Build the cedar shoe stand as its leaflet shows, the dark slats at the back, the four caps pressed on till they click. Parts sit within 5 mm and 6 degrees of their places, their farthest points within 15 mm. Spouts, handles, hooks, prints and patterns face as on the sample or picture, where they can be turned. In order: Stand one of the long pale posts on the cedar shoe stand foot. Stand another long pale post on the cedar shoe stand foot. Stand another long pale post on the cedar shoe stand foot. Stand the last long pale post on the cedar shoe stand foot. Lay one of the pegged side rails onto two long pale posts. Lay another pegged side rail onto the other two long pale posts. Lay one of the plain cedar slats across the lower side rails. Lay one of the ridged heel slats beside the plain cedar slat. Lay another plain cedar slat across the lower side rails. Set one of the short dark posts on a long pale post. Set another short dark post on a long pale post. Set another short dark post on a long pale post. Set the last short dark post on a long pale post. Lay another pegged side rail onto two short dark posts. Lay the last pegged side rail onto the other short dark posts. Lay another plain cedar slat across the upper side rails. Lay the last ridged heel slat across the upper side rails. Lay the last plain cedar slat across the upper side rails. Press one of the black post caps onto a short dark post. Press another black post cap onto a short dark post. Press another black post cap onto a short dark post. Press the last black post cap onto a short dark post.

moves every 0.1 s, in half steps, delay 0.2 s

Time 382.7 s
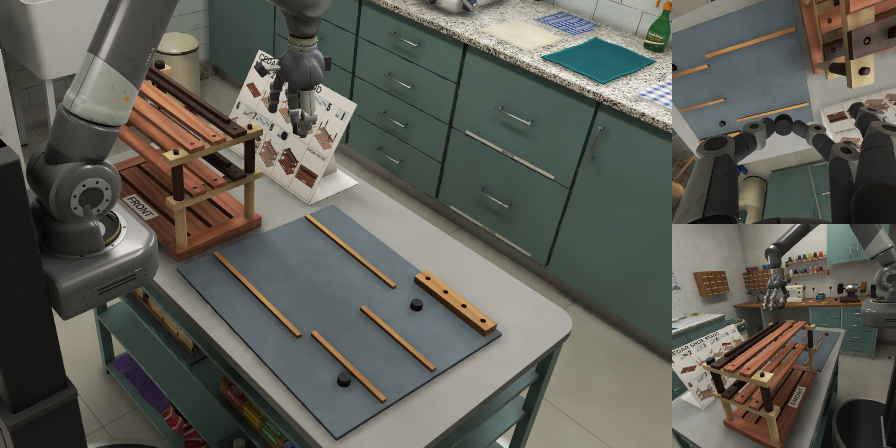C536 R490690609501600500463501593021t500476675i530594676m500521677r470597676e440581534

R404496543500504500500
R406498544
R408498544501502502500
R406500544501502502500
R406500542
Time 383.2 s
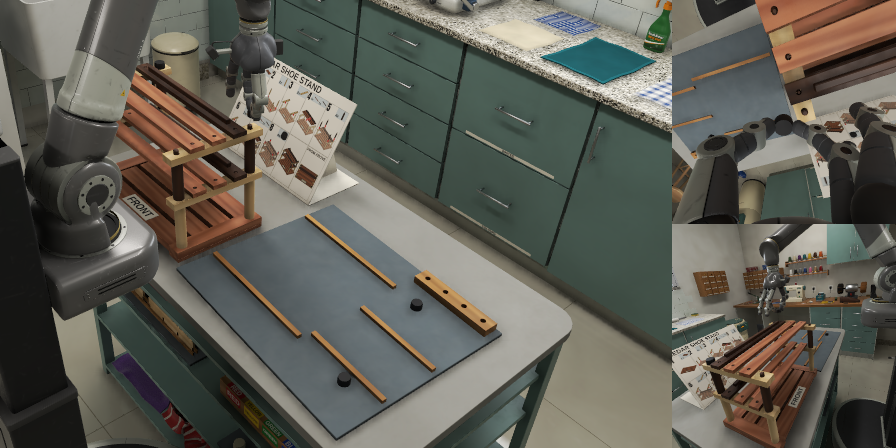C536 R464689622501600499465501594021t500476675i530594676m500521677r470597676e431580538

R406500544500502500500
R406500544500504500500
R406500544
R406498544502502500500
R406500542501504502500
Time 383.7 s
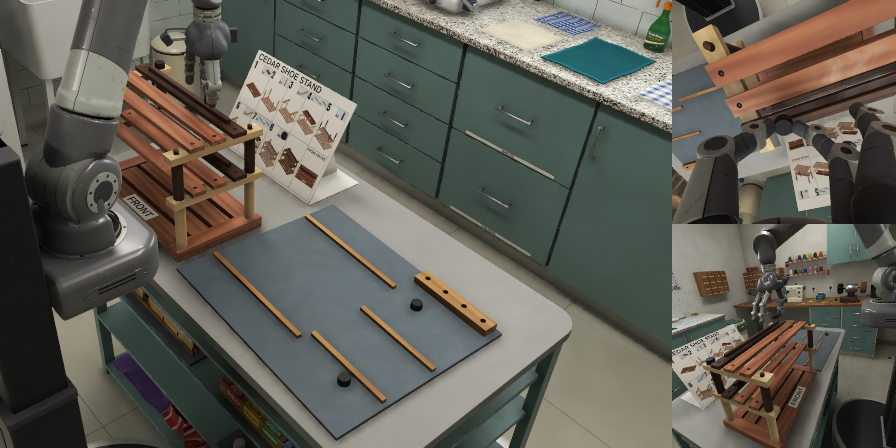C536 R437689634500600499468501595021t500476675i530594676m500520677r470597676e425581545

R406500542
R406500544500502500500
R406500544500502500500
R406500544502502500500
R408500542502504500500
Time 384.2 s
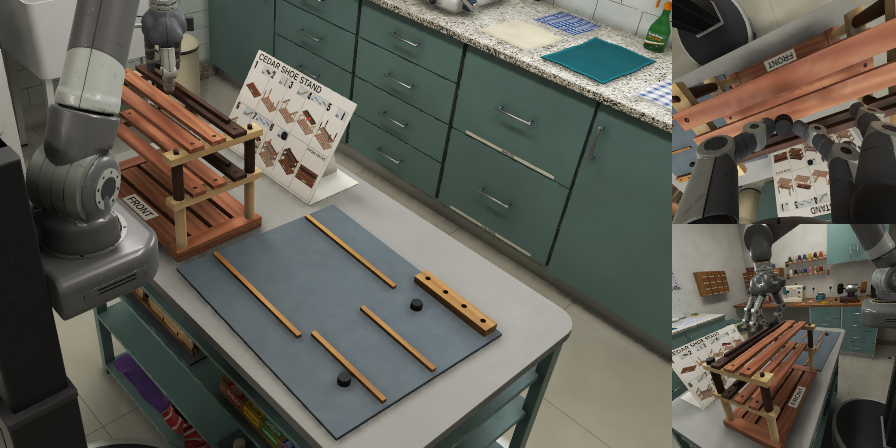C536 R409689648500600499471501596021t500476675i530594676m500520677r470597676e416587557

R406500542
R404500543500502500500
R406500544500502500500
R406502544502502500500
R408506542502502500500
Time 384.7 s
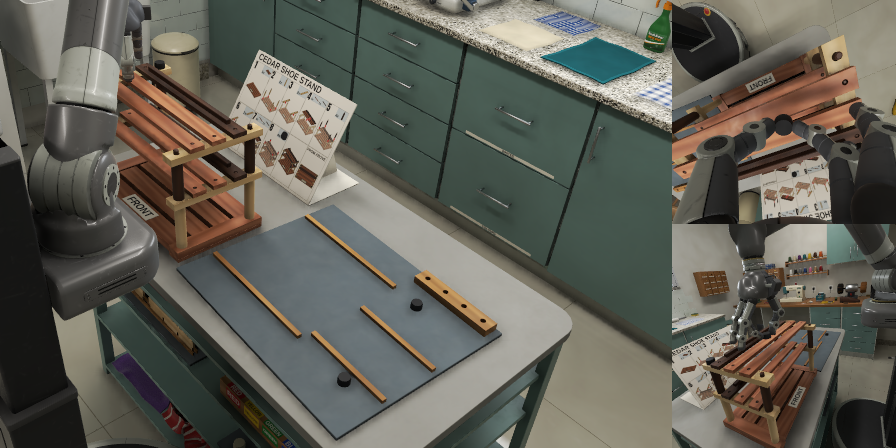C536 R385689659500600499473501596021t500476675i530594676m500520677r470597676e408594567

R418516536502504500500
R431526531
R459530519
R484530509
R498516501
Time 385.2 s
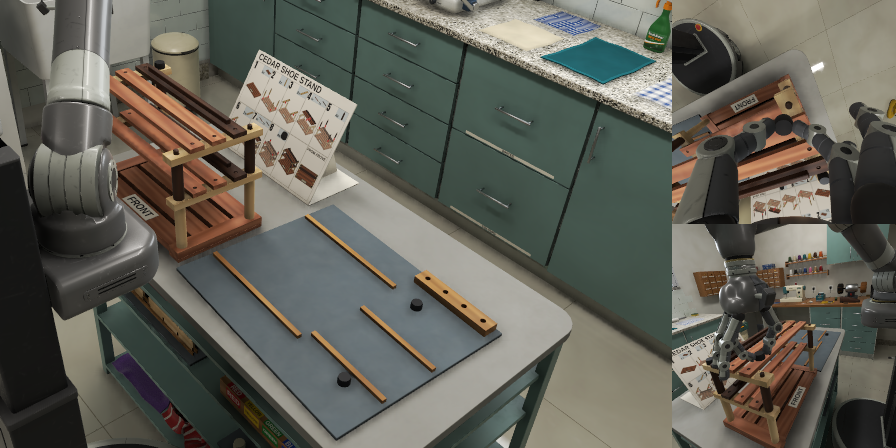C536 R360693670500600499476501597021t500476675i530594676m500521677r470597676e394609580

R500504498
hold
hold
hold
hold
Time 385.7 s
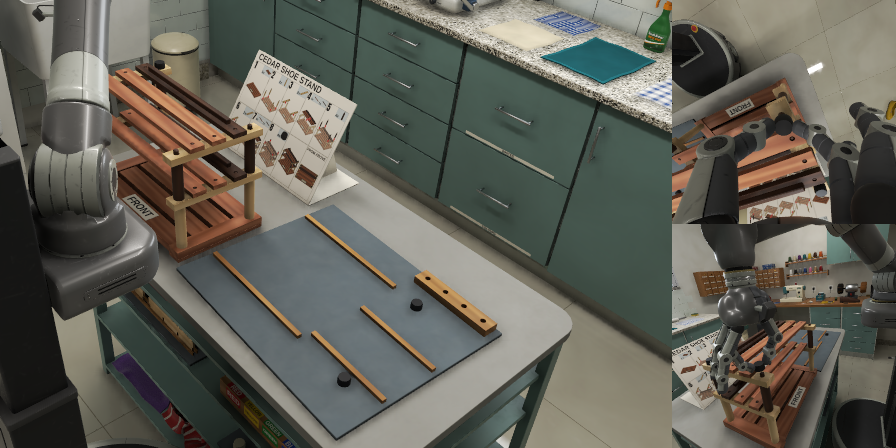C536 R359696671500600500476500597021t500476675i530594676m500520677r470597676e394610580

R502504499
R503510497
R505512495
R505510495
R503510497
R500510500
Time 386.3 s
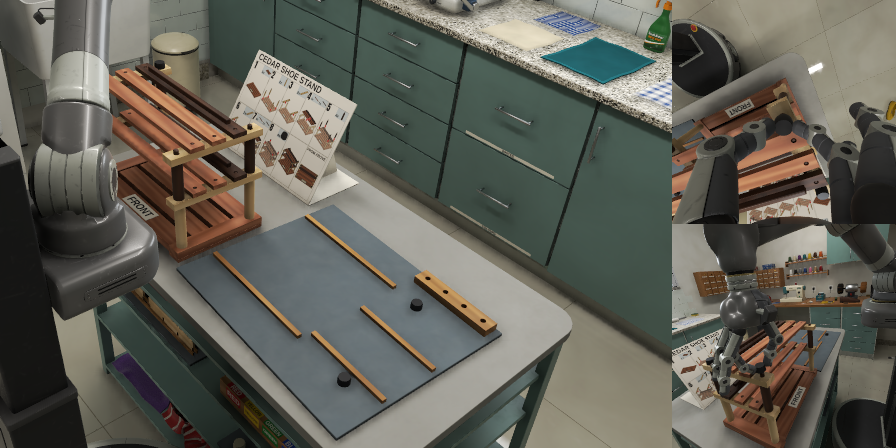C536 R360698670500600500476500597021t500476675i530594676m500520677r470597676e394609580

R500510500
R500508500
hold
hold
R502508499t500518493i500502500m500474489
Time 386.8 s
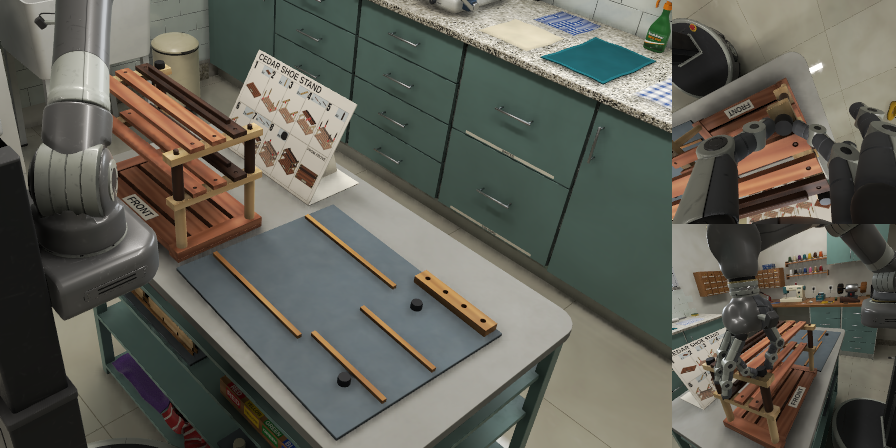C536 R360701670500600500476500597021t500476675i530594676m500521677r470597676e394610580

R502514499t500528487i500503499m500459478r500501499
R502514499t500532484i500501500m500454473r500500499
R502514499t500532484m500453473r500499500
R502520499i500499501r500498501
R502524500m500453472
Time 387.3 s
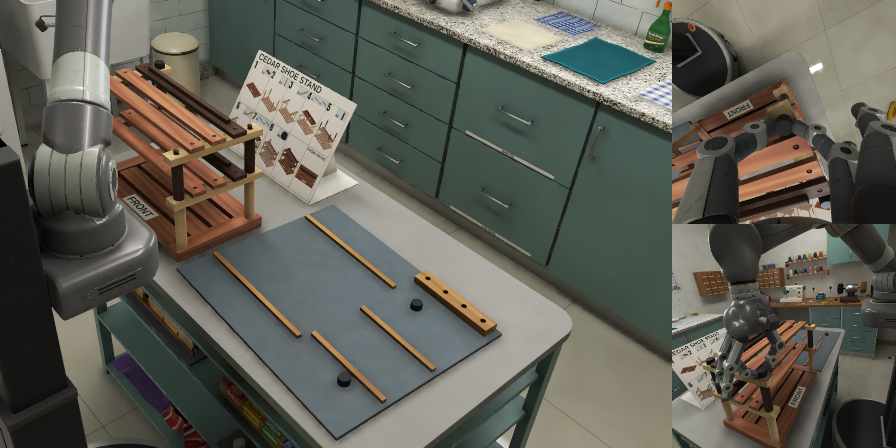C536 R360702670500600500476500597019t500478675i530596675m500520677r470597675e395610580

R502530500i500499500
R502534499
R502538499
R502542500
R502542500
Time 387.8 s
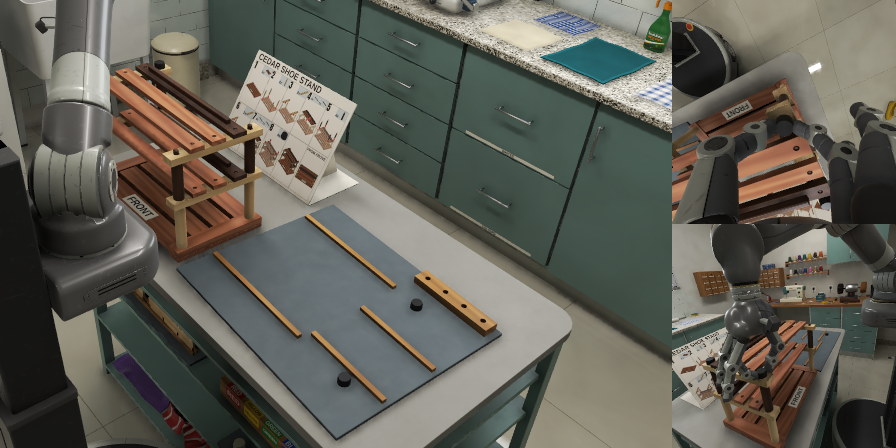C536 R360703670500600501476499597019t500478674i530595676m500521677r470595676e395610580

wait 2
R502522499t500516494m500473489
R502504499498500500500t500500501m500499500
R502500500t500498500m500501500
R502498500t500498500m500502500
R502486500t500497500m500502500
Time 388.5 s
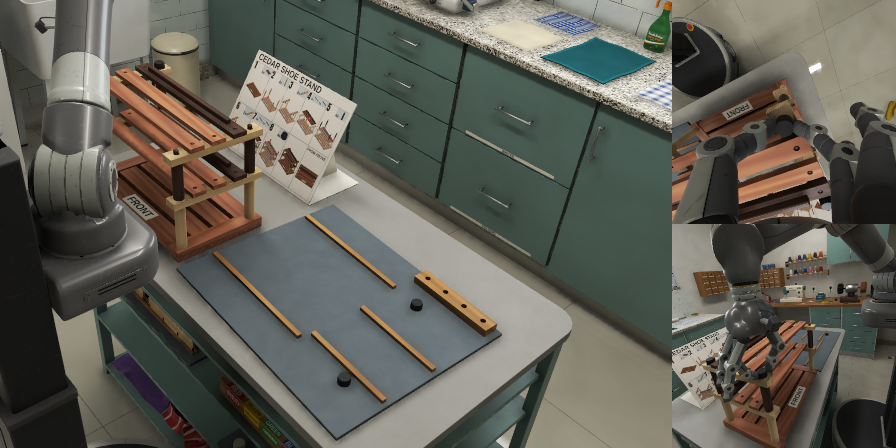C536 R360703670500600501476499597021t500478674i530595676m500522677r470595676e395610580

R502472499t500498500
R514452491502502500500t500498500i500505498m500502500r500505497
R531444482t500497500i500517491m500502500r500516491
R556454470500504500500t500496501i500520488m500502501r500517490
R582474457498506500500i500518488m500502501r500516490
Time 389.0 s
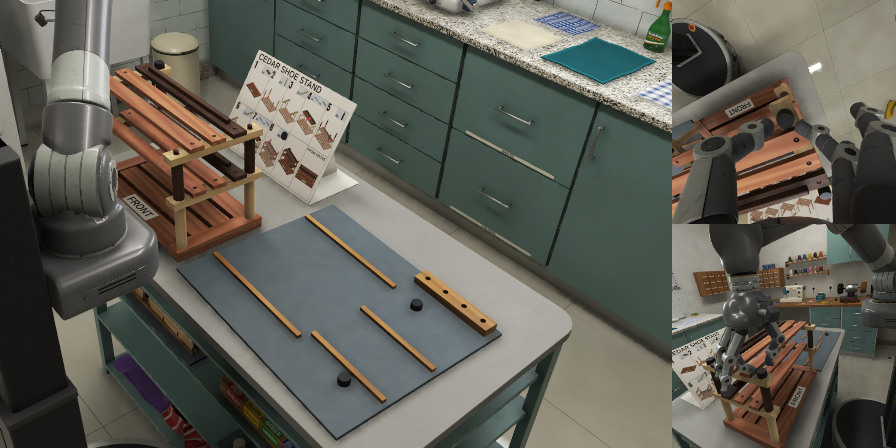C536 R361697669500600501477499597028t500474674i530596675m500525677r470596676e396607578

R593488452498508500500t500497501i500513490r500513490
R594496450498508500500i500509493m500501500r500511492
R591500451498508500500i500506495r500508494
R591500451498506500500
R591500451498506500500r500501499
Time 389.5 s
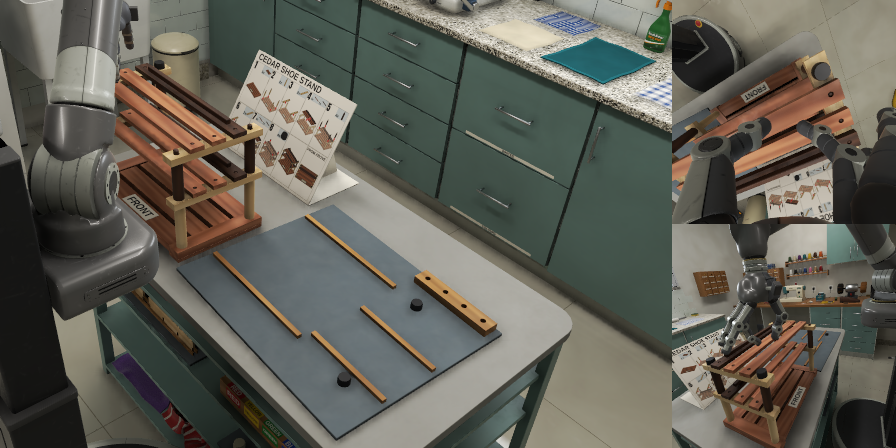C536 R385690656500600502483498598035t500470675i530622659m500528678r470622659e409590563

R591500451500508500500
R593500452500508500500
R594500450498506500500r500502498
R594502450498506500500
R591502451498508500500
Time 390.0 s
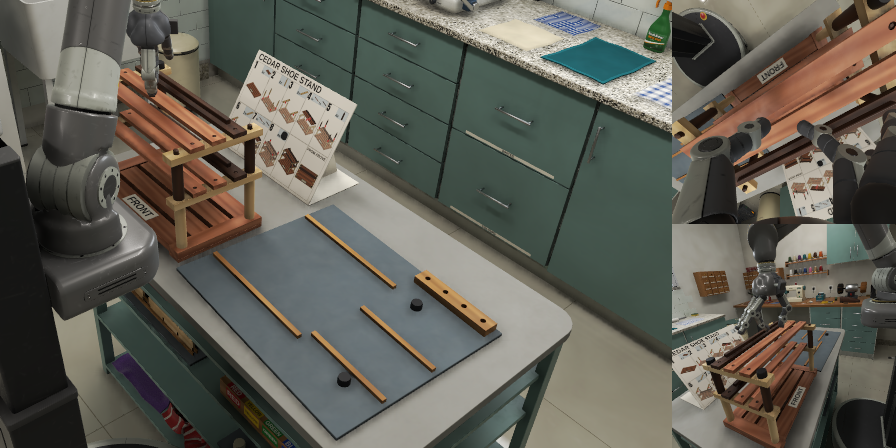C536 R410690643500600502489498599035t500470676i530624657m500528678r470623659e417582549

R591500451498508500500
R591500451498506500500
R591500451498506500500
R593500452498508500500
R593500452500508500500
